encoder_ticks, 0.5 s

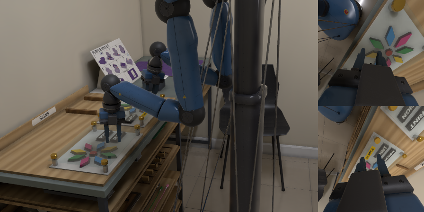R joints -24 -12 134 -5 -109 -118, 366 -112 972, 25 2 -97, 63 76 18, 35. L joints 4 -14 126 0 -108 120, 349 235 912, 7 0 -100, 82 57 5, 35. Torso joints 747. Base. Camera -429 1335 1533, 43 -83 -35, -90 -44 -5
1780,1915,3576,1988,812,703,35,2099,1885,3483,2052,818,3416,35,747,0,0,2048

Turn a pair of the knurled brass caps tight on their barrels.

1613,2010,3470,2038,800,294,35,2335,1902,3470,2049,784,3803,35,747,0,0,2048
